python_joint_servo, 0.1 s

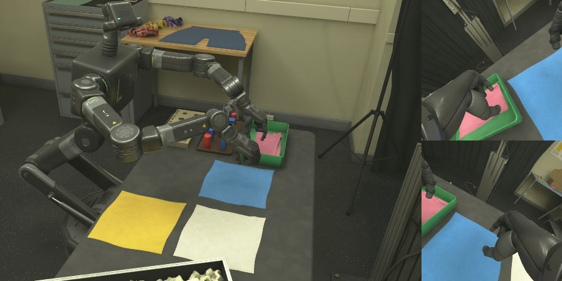R joints 89 42 -73 81 62 -61 45, 681 -210 121, 5 19 -98, 100 -1 5, 25, tips 15 19 124, 15 74 125, 7 44 74, -10 40 66, -21 39 60. L joints 97 9 -84 66 53 -71 62, 682 -16 121, 4 -5 -100, -100 1 -4, 24, tips 15 -20 125, 15 -74 126, 7 -43 75, -10 -40 66, -21 -39 59. Torso joints 177. Base. Camera 812 -1431 932, -19 84 -51, 97 24 4
right.servo_j([1.557, 0.726, -1.274, 1.410, 1.089, -1.062, 0.780])
right.gripper.move(0.025)
right.move_thumb(0.015, 0.019, 0.124)
right.move_index(0.015, 0.074, 0.125)
right.move_middle(0.007, 0.044, 0.074)
right.move_ring(-0.010, 0.040, 0.066)
right.move_little(-0.021, 0.039, 0.060)
left.servo_j([1.698, 0.152, -1.473, 1.153, 0.918, -1.232, 1.086])
left.gripper.move(0.024)
left.move_thumb(0.015, -0.020, 0.125)
left.move_index(0.015, -0.074, 0.126)
left.move_middle(0.007, -0.043, 0.075)
left.move_ring(-0.010, -0.040, 0.066)
left.move_little(-0.021, -0.039, 0.059)
torso.move(0.177)
base.move(0.000, 0.000, 0.000)

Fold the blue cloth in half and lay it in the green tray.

right.servo_j([1.526, 0.807, -1.255, 1.436, 1.147, -1.046, 0.724])
left.servo_j([1.700, 0.067, -1.508, 1.115, 0.920, -1.251, 1.135])
left.move_index(0.015, -0.073, 0.126)
left.move_ring(-0.010, -0.040, 0.065)
left.move_little(-0.020, -0.040, 0.059)
